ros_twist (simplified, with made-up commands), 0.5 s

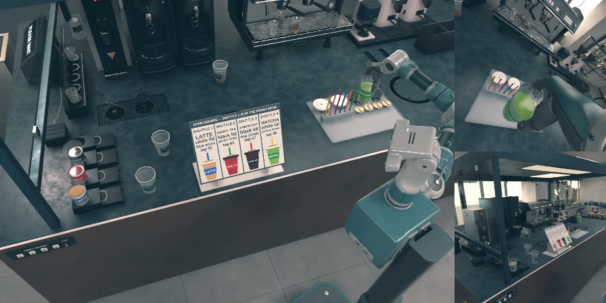R 594 -526 351, 1 1 -100, 87 -50 0, 73, tips 14 3 125, 23 94 127, 7 89 126, -10 43 56, -22 42 51. Base. Camera -174 739 1438, 54 -34 -77, -53 -85 0

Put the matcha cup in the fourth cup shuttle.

twist: {linear: {x: 0.000, y: 0.001, z: 0.000}, angular: {x: 0.00, y: 0.00, z: 0.00}}
gripper: {position: 0.059}
thumb: {thumb_x: 0.000, thumb_y: 0.000, thumb_z: 0.000}
index: {index_x: 0.000, index_y: 0.000, index_z: 0.000}
middle: {middle_x: 0.000, middle_y: 0.000, middle_z: 0.000}
ring: {ring_x: 0.000, ring_y: 0.000, ring_z: 0.000}
little: {little_x: 0.000, little_y: 0.000, little_z: 0.000}
cmd_vel: {linear: {x: 0.063, y: 0.053}, angular: {z: 0.060}}
